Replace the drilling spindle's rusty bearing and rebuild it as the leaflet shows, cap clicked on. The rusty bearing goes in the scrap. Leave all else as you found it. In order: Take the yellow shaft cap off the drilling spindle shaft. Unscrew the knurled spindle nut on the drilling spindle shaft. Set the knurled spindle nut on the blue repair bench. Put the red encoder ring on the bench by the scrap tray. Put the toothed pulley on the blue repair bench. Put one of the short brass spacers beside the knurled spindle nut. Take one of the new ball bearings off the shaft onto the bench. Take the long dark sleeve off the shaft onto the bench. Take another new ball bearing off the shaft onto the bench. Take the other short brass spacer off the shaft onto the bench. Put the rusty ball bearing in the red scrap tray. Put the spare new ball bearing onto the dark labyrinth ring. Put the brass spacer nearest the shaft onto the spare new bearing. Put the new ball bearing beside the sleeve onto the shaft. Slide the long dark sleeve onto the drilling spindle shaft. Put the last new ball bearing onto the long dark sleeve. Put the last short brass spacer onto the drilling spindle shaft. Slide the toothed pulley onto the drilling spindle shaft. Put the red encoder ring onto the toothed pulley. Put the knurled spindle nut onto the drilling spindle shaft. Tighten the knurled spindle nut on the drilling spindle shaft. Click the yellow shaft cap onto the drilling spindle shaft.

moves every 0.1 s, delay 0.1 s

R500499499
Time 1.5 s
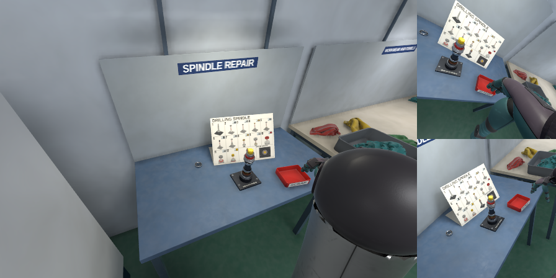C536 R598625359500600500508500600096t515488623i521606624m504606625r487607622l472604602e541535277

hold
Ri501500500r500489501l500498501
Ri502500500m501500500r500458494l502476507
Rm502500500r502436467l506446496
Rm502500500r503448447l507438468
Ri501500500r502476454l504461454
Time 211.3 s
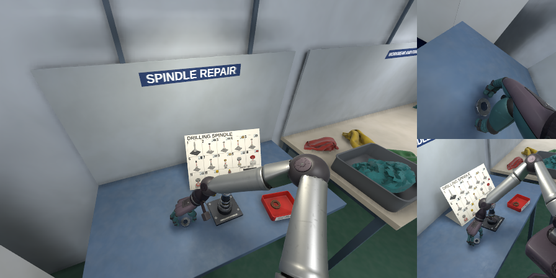C536 R473684350500600500401500486057t515510624i524582625m507583625r490541566l479540559e567583330

Rt500504500i500495500m500495500
Rt500504500i500495500m500495500
Rt500504500i500495500m500495500
Rt500504500i500495500m500495500
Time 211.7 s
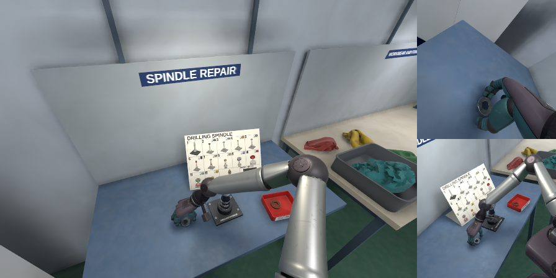C536 R473686351500600500401500486046t515514624i524575625m506576625r490541566l479540559e567584331

Rt500504500i500495500m500495500
Rt500505500i500495500m500495500
Rt500505500i500495500m500495500
Rt500501500i499500500m500495500
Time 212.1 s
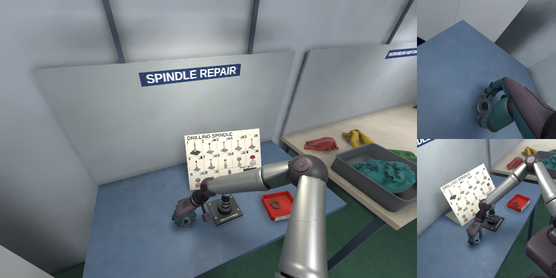C536 R473686351500600500401500486037t515518625i524570625m506571625r490541566l479540559e567584331

Rt501509499i499496499m500497499r500500499l500500499
Rt502519496i499492498m499493497r500500497l500500497
Rt502528493i499487497m499490496
Rt502526493m500489496r500500497
Rt502527493i498486497m500487496r500500497l501501498
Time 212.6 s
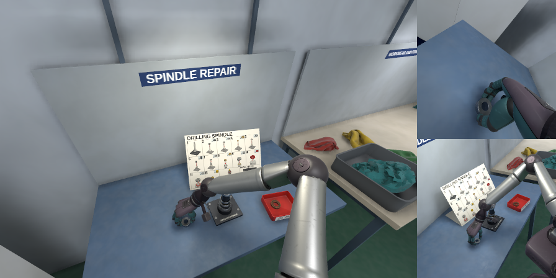C536 R473686351500600500401500486034t515520624i524569625m506569625r490541564l479540557e567584330

Rt502526493i498486496l501501498
R501498499r500500497l501501498
R502491499500499500500r500500497l500500498
R504481500500497500500
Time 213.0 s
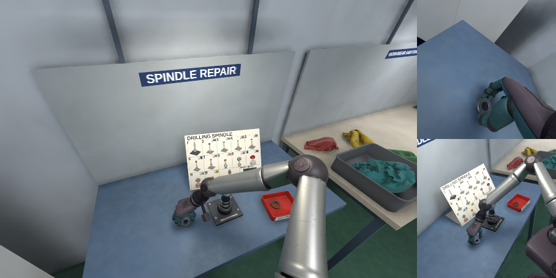C536 R473686351500600500401500486033t515520624i524568625m506569625r490541561l479541555e567584330

R511467503500493500500r500501497l500500498
R519457506500489500500
R527451509500485500500
R531450510500482500500r499501498l500501499
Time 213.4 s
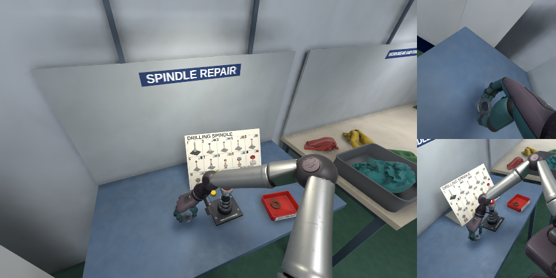C536 R476676352500600500402500478033t515520624i524568625m506569625r490541558l479541552e572581327

R533449511500480500500
R533449511499479500500
R534448511499479500500
R534448511499479500500
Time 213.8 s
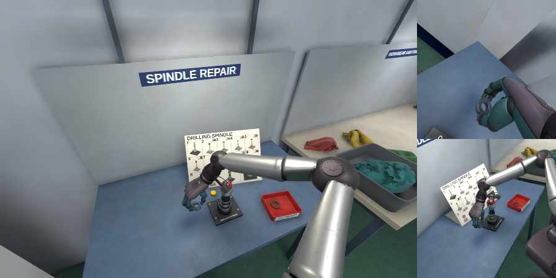C536 R486661355500600501409500459033t515520624i524568625m506569625r490542556l478541551e579578322

R534449512500479500500
R534450512500479499500
R535454512500479499500
R535458512500479499500e495501504
